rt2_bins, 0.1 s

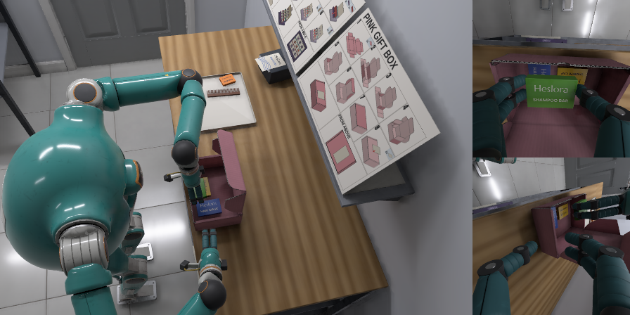R 358 -215 964, 11 77 -62, 10 62 78, 39, tips 0 -29 145, 12 27 147, -12 28 146. L 349 -17 936, 11 -2 -99, 1 100 -1, 65, tips 0 41 145, 12 -41 146, -12 -41 146. Base. Camera 282 -591 2120, 16 49 -86, 97 -21 7

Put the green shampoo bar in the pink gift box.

0 128 128 128 128 128 128 176 128 128 128 128 128 128 128 128 128 128 126 128 129 127 127 153 128 128 128 128 128 128 128 128 128 128 128 128
